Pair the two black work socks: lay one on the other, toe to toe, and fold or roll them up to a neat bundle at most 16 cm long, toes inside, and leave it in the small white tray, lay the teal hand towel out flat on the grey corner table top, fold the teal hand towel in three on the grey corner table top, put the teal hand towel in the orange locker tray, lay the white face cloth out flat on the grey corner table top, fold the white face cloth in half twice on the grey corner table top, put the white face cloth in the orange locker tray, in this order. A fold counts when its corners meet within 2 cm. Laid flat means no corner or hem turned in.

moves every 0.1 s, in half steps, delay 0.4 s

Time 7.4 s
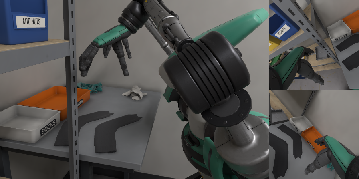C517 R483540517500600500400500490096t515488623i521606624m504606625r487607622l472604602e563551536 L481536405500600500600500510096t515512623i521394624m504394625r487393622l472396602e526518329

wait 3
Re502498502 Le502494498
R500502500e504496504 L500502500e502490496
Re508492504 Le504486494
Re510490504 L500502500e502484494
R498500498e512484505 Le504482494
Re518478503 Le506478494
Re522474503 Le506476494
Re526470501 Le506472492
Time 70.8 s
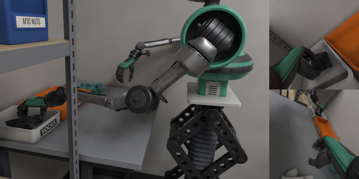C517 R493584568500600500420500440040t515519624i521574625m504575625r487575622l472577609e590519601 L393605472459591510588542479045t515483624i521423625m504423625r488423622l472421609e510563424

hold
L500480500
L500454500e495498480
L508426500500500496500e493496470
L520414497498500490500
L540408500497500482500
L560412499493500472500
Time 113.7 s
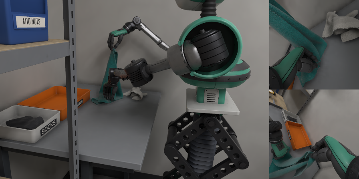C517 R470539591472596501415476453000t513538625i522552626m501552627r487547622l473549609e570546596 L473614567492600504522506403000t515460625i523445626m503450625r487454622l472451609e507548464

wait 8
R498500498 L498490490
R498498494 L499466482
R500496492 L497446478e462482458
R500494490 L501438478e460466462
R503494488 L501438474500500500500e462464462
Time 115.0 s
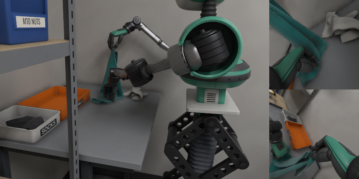C517 R470539590472596501415476453000t513538625i522552626m501552627r487547622l473549609e570546596 L473613567492600504522506403000t518459625i523445626m508448626r487454622l472451609e506548463

R503494488 L499438470500498500500
R501496484 L494430458502494502500
R499496482 L488422445502490506500
R497496478 L483420433502488508500
R497494476 L483420431502488506500
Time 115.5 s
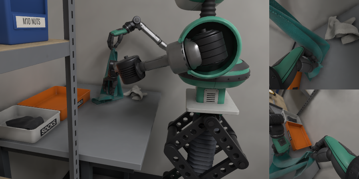C517 R470538589473596501415476453000t513538625i522552626m501552627r487547622l473549609e570545596 L473602562492600504522505403000t518459625i523445626m508448626r487454622l472451609e498543454

R499494476 L483422429502488506500e475466431
R499494478 L481422431502488506500e483476435
R499494480 L481422431502488506500
R497494480 L481424429502486506500
R497496478 L479426427502486506500
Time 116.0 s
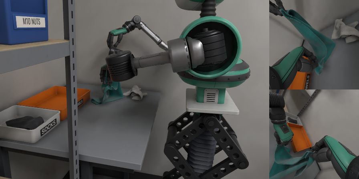C517 R470537583473596501415476453000t513538625i522552626m501552627r487547622l473549609e569546595 L470581547486599505531509405000t518459625i523445626m508448626r487454622l472451609e488535434

R497496478502498502500 L475430425502488506500
R499496478504496502500 L472434421502490506500
R499496480504496502500 L470438419502490506500
R499496478506496502500 L470440419502488506500e507474430
R497496478 L468440418504488506500e511472430
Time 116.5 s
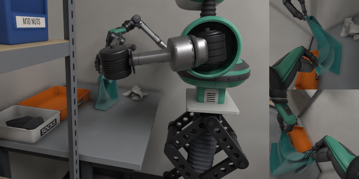C517 R469536578473596501415476453000t513538625i522552626m501552627r487547622l473549609e568546595 L465562529480598506541514410000t518459625i523445626m508447627r487454622l472451609e486530417

R497496478506496500500 L468442418504490504500
R497494478506496500500 L468442418504490504500
R497496478506496502500 L470442417504490504500
R497496480504498502500 L472446423502490506500
L482466449
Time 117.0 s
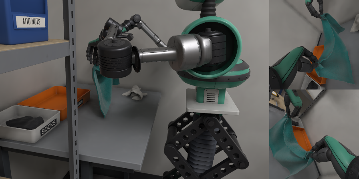C517 R468536573471596504417477450000t513538625i522552626m501552627r487547622l473549609e566546594 L457547508474596507548519414000t517459625i523445626m508447627r487454622l472451609e489524399

R500498496 L493486482500496502500t503462479
hold
hold
hold
hold
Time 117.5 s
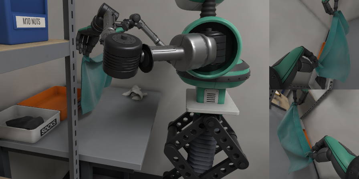C517 R468535568470595507418478447000t513538625i522552626m501552627r487547622l473549609e564546594 L450535492470595507553523418000t517459625i523445626m508447627r487454622l472451609e493521389

hold
hold
hold
hold
hold
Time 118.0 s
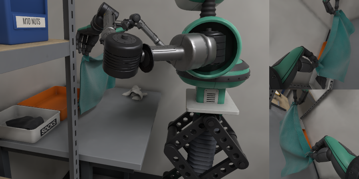C517 R468535569470595507418478447000t513538625i522552626m501552627r487547622l473549609e564546594 L450535492470595507554523419000t517459625i523445626m508447627r487454622l472451609e493521389

hold
hold
hold
hold
hold
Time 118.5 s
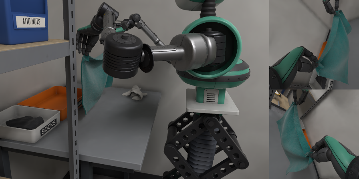C517 R468535569470595507418478447000t513538625i522552626m501552627r487547622l473549609e564546594 L450535492470595507554523419000t517459625i523445626m508447627r487454622l472451609e493521389

hold
hold
hold
hold
hold
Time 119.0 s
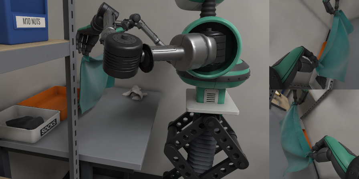C517 R468535569470595507418478447000t513538625i522552626m501552627r487547622l473549609e564546594 L450535492470595507554523419000t517459625i523445626m508447627r487454622l472451609e493521389

hold
hold
hold
hold
hold
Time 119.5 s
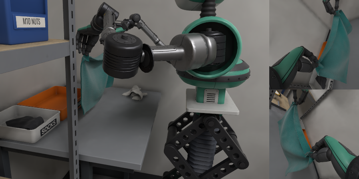C517 R468535569470595507418478447000t513538625i522552626m501552627r487547622l473549609e564546594 L450535492470595507554523419000t517459625i523445626m508447627r487454622l472451609e493521389

hold
hold
hold
hold
hold
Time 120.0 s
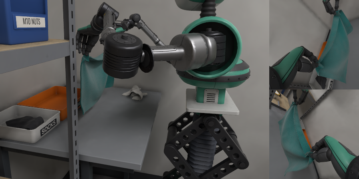C517 R468535569470595507418478447000t513538625i522552626m501552627r487547622l473549609e564546594 L450535492470595507554523419000t517459625i523445626m508447627r487454622l472451609e493521389

hold
hold
hold
hold
hold
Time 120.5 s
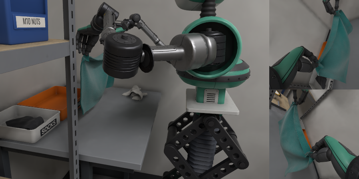C517 R468535569470595507418478447000t513538625i522552626m501552627r487547622l473549609e564546594 L450535492470595507554523419000t517459625i523445626m508447627r487454622l472451609e493521389

hold
hold
hold
hold
hold
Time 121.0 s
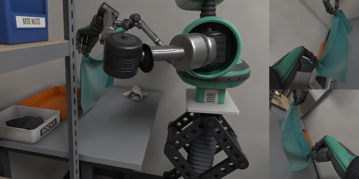C517 R468535569470595507418478447000t513538625i522552626m501552627r487547622l473549609e564546594 L450535492470595507554523419000t517459625i523445626m508447627r487454622l472451609e493521389

hold
hold
hold
hold
hold
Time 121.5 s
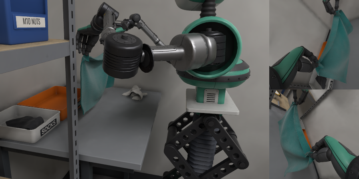C517 R468535569470595507418478447000t513538625i522552626m501552627r487547622l473549609e564546594 L450535492470595507554523419000t517459625i523445626m508447627r487454622l472451609e493521389

hold
hold
R478526505502500504500 L478526505500500502500
R455554512504500508500 L453552510502500506500
R445574514504498508500 L444572509502500508500
R457574510504498508500 L454572504502502510500e506528496
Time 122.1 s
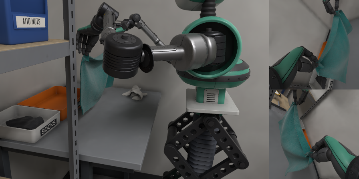C517 R468535569470595507418478447000t513538625i522552626m501552627r487547622l473549609e564546594 L450535492470595507554523419000t517459625i523445626m508447627r487454622l472451609e493521389

R498568496502496502500 L496568494500506506500i496523489e513522483
R541560484502492498500 L539560480496510500500
R567556473502488494500 L567560471494512494500
R571560469504486492500 L572560467492516494500
R570566465504484490500 L568566465492518494500
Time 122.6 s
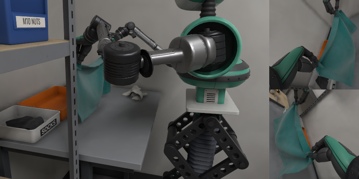C517 R458549571465593508420475445000t513538625i522552626m501552627r487547622l473549609e566552591 L440549494465593508551526418000t517459625i523445626m508447627r487454622l472451609e494528389

R566570465502482490500 L566570465492520492500
R566570465503482488500 L566572465492520492500
R568570465503482488500 L568570465490520492500
R568568467504482490500 L568570465490518492500
R566566467502484492500 L564568467492518494500
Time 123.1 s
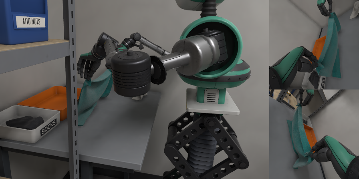C517 R474565563470595507426481436000t513538625i522552626m501552627r487547622l473549609e583554593 L456565486470595507541520411000t517459625i522445626m508447627r487454622l472451609e502532377

R561562469502484492500 L560564469494518494500e531498469
R559560471502484492500 L557560471494518494500e529496473
R557558473502486492500 L555558471494516496500e529498475
R555558473502486494500 L555558471496516496500
R557560471502486494500 L555560471496516496500
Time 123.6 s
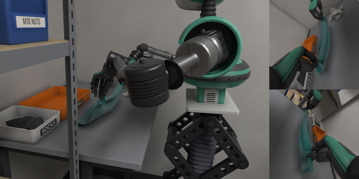C517 R489581555476597506434488426000t513538625i522553626m501551627r487547622l473549609e594554592 L471582478476597505528512405000t517459625i522444626m508447627r487454622l472451609e509533370

R557558471502486494500 L557560471494516496500
R557558471502484494500e535506484 L555558471494516496500
R553554472502486494500 L553554474496514496500
R535536482502490496500 L535536484498510496500
R512512493500496498500 L514512493498504498500
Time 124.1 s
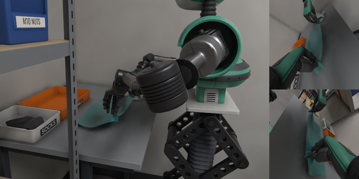C517 R505598547480598504445493417000t514538625i522553626m501551627r487547622l473549609e607555587 L487598470480598505513508401000t518459625i522444626m508448626r487454622l472451609e518533363

Ri497477489
hold
hold
L500500500
hold
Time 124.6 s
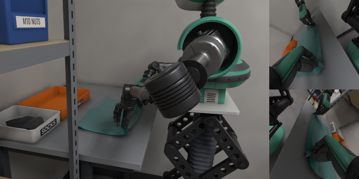C517 R514607542483598504452495412000t514538625i522553626m501551627r487547622l473549609e612555585 L496607465483598504505505400000t518459625i522444626m508448626r487454622l472451609e521534361

R500500498
hold
hold
hold
R502500502t506537481i498481491m503489494r500503500l499502501 L500500498t501467482i498520491m497511494r500497500l500498501
R504500504t503515493i499499498m502502498r500511501l497511502 L500500496t499488494i499504497m497497499r499489501l498488502
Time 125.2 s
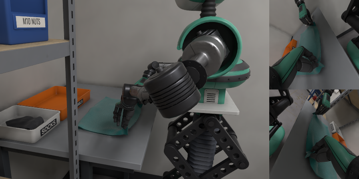C517 R514607542483599504452495413000t514538625i521553626m501551627r487547622l473549609e611556585 L496607465483599504505505400000t518459625i522444626m508448626r487454622l472451609e521534361

R504500506t502487499i500516500m501519499r499523502l498524501 L500500494t498515500i501487500m498482500r499474501l499476501
R504498506t502478499i500526500m502523499r499524500l500523500 L500498494t499525500i502481499m499472502r499474500l501478500
R504500506t501474500i500522499m502520499r501515499l501514499 L500498494t499528501i502480499m499479500r501483499
R504500504t500487500i500510499r501509499l502508499 L500498494t500514500i501490499r501492499l502493498
R502500506m501504500r501505499l501505499 L500500494l501494499
R502498506t500501500i500499500 L500500492l500496499
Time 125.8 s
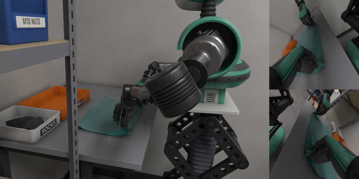C517 R515607543483598504452495413013t515534624i521562626m502563626r486564623l470567611e612555585 L496607464483599504505505400012t516464624i520437626m505437626r486435623l470433611e521534360

R504498506 L500500492t500499500
R504500504 L500500494
R504500504 L500500494
R504496506 L500496494
R502480504 L500480496
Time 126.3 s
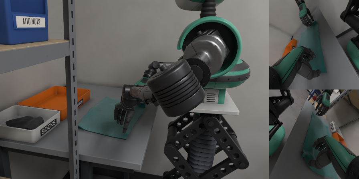C517 R515607545483598504452495413047t515516624i521578625m504578625r488577621l472580610e613554585 L496607462483599504505505400047t515484624i521422625m504422625r487422622l473421609e523532359

R496462502500502500500 L500460498
R474444499498508496500 L496444508500494496500
R450434494496516492500 L491436520500488492500
R426442489494522490500e410476546 L487444529499484488500
R416458488495526488500e403502528 L484458533499482486500m500501500
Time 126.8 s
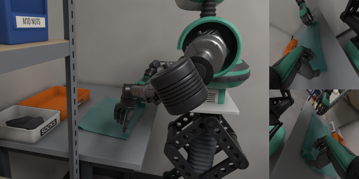C517 R516605546483598504452495413046t515516624i521578625m504578625r488577621l472580610e614554585 L496605461483599504505505400046t515484624i521422625m504422625r487422622l472420609e524531358

R410466488495528486500e398544495 L482466535499478484500
R401462481493532486500e383566473 L482462539499476484500
R407462482493528488500 L484462535499478486500
R443476487496516494500 L491478522
R480492495498506498500 L496492506500496496500
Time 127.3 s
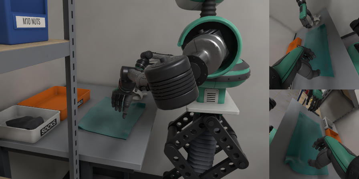C517 R501592544493600503437498422046t515516624i521577625m504578625r488577621l472580610e599551592 L494592467492600501517503401046t515483624i521422625m504423625r487422622l472420609e520530360

hold
hold
hold
hold
hold
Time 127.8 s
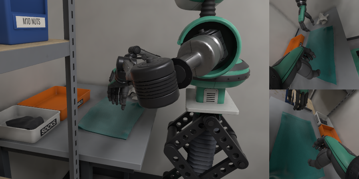C517 R487586541501600500426501433046t515516624i521577625m504578625r488577621l472580609e578561588 L491586472501600500529500404046t515483624i521422625m504423625r487422622l472420609e513532366

L500502500
L500502498
R500500500
hold
hold
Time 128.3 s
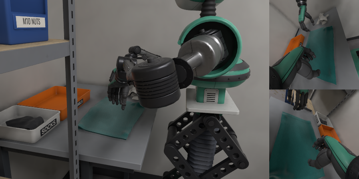C517 R487586541500600500426500433046t515516624i521577625m504578625r488577621l472580609e578561588 L491586472500600500529500404046t515483624i521422625m504423625r487422622l472420609e513532366

R524508509500496502500 L461510520500508500500e473504523
R549516518498490502500 L422520538500518500500e450512548
R563522525498488502500 L400526549500524500500
R563522525498488502500 L402526550500526500500
R563522521498488500500 L402526550502526500500
R563522521498488500500 L402526548502524500500
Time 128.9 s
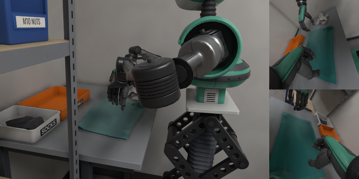C517 R488587542500600500426500433046t515516624i521577625m504578625r488577621l472580609e580561588 L489587473500600500527500404046t515483624i521422625m504423625r487422622l472420609e511532367

R563522523500488500500 L402526546502524502500
R559522523500488500500 L408524544500522502500
R539514514 L441516529500516502500
hold
hold
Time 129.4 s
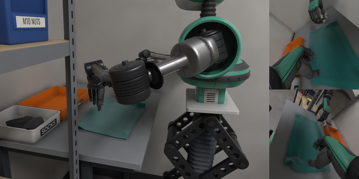C517 R506593548498600498435497424046t515516624i521577625m504578625r488577621l472580609e602552591 L461595487501600500503500400046t515483624i521422625m504423625r487422622l472420609e495539390

hold
hold
hold
L502500500
hold
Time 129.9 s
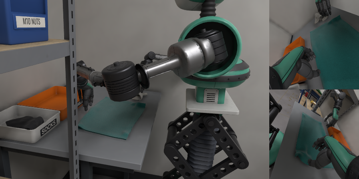C517 R512595550498600497438496422046t515516624i521577625m504578625r488577621l472580609e607551590 L451598492500600500494500400046t515483624i521422625m504423625r487422622l472420609e493541399

hold
hold
R504504496500494500500t500501500r500497500l500497500 L533500475500502500500t500498500r500502500l500502500e512492464
R506510492500486500500t500510499i500495500m500498500 L566502453500504500500t500491499i500504500m500502500e527490431
R509512488500482500500t500502500i500498500r500499500l500499500 L585502438500506500500t500498500i500501500m500501500e538490416
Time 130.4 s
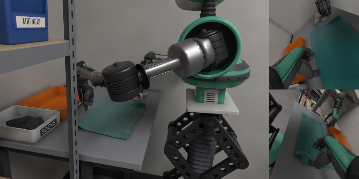C517 R512595550498600497438497422046t515516624i521577625m504578625r488577621l472580609e607551590 L451598492500600500494500400046t515483624i521422625m504423625r487422622l472420609e493541398

R509510486500484500500t500506500i500497500m500498500r500499500l500499500 L587504436500506498500t500491499i500505500m500503500e542490422
R507512488500484500500t500497501i500500501m500498500 L587502438500506498500t500504500i500500501m500501500
R506512490500484500500i500500501 L587504440500508498500
R506514490498484500500i500501500 L587508440500508500500i500499500m500499500
R508516490498482500500i500500499 L585516442498508498500
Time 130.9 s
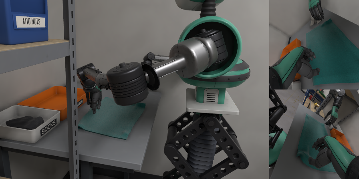C517 R513597548498600497446497416039t515521624i521575625m504576625r488575621l472577609e606551590 L464598483499600500491500400039t515479624i521424625m504424625r487424622l472422609e497539387

R509524486500480500500 L583530446498508498500
R511536482500480500500 L576544453498510498500
R509544484500486500500 L558550467500508498500
R506546490500490500500 L533552479
R502546494 L514550491500502500500
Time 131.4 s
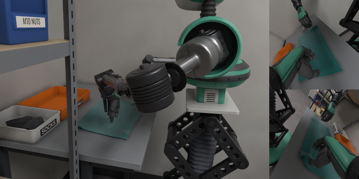C517 R515602545499600497460497408040t515519625i521574625m504574625r488574621l472577609e603552591 L488602466500600500484500401042t515482624i521425625m504425625r487424622l472422609e513535367

R500544498 L504546498
R500528500 L500528500
hold
Rt499500500 L500506498
Lt500500501i500498501
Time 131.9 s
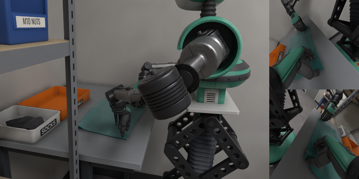C517 R517612543499600497468497405040t515519625i521574625m504574625r488574621l472577609e602555589 L496613461500600500481500402042t515482624i521425625m504425625r487424622l472422609e517537364

hold
Rt500503500i500498500m500498500r500498500l500498500 Lt500498501i500501501m500501501r500503500l500503500
R500506500t500505500i500496500m500495500r500495500l500496500 L500506500t500494500i500505500m500504501r500505500l500505500
R500506498l500496500 L500508502i500506500r500506500l500505500
R498506496t500505500i500496500m500495500r500496500l500496500 L500508502t500494500i500507500m500505500r500506500l500505500
Rt500505500i500496500m500495500r500496500l500495500 Lt500495500i500506500m500505500r500506500l500505500
Ri500496500r500496500l500495500 L498508498t500495500i500507500m500505500r500506500l500505500
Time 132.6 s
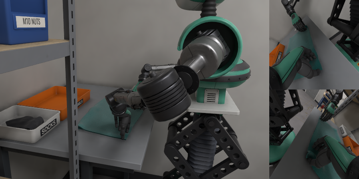C517 R517614543499600497467497406039t515520624i521574625m504573625r488573621l472575609e602556589 L496615461500600501481501402039t515481625i521427626m504426625r487426622l472424609e517538364

R500506498t500505500i500496500m500495500r500496500l500495500 L498508498t500494499i500507499m500505500r500506500l500505500
Rt501505500i500496500m500495500r500496500l500494500 L498508498t500494499i500507499m500505500r500506500l500505500
R500506498t501505500i500496500m500495500r500496500l500494500 L500508498t500495500i500506500m500505500r500506500l500505500
R500506498t501505500i500496500m500495500r500496500l500494500 L500508498i500505500m500505500r500506500l500505500
R500506498t500505500i500495500m500495500r500496500l500494500 L498508498t500496500m500505500r500506500l500505500
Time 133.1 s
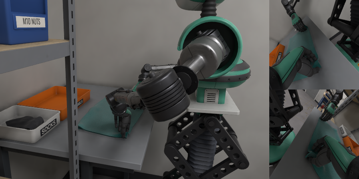C517 R516614542499600497467497406027t514525624i521568625m504566625r488566621l472568610e601557588 L496615462500600501481501402023t515473625i521435626m504434625r487436622l472432609e517538365

R500506498t500505500i500495500m500494500r500496500l500494500 L498508498t500495500i500500499m500505500r500506500l500505500
Rt500505500i500495500m500494500r500496500l500494500 L498508498t500495500m500505500r500506500l500505500
R500506500t501505500i500494500m500494500r500495500l500494500 Lt500495500i500499500m500501500r500506500l500505500
R500508500t501506500i500494500m500499499r500495500l500494500 L500508498t500494500r500505499l500505500
R500508500t500506500i500493500r500495500 Lt500493499i500499500l501505500
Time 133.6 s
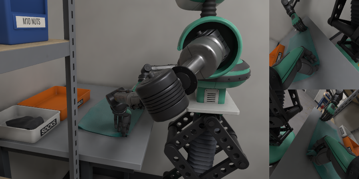C517 R516614542499600496467496406014t514533625i521563626m504560626r488559621l472557610e601557588 L496615463500600501481501402010t515466625i521441625m504440626r487446622l472441609e516539365

Rt500507499i500492499r500495500 L500508500t500492499i500499500l501505500
R500508502t500508499i500497498r500495500 Lt501489496i500504499m501503499r501494500l500496500
R500508502i500494498r500498500l500501500 Lt502476489i499512496m501507497
Rt502518493i499487495m500495498l500502500 Lt505464481i499518493m501510496
Rt504530485i498479492m501491496 Lt506465480i499519492m500511495
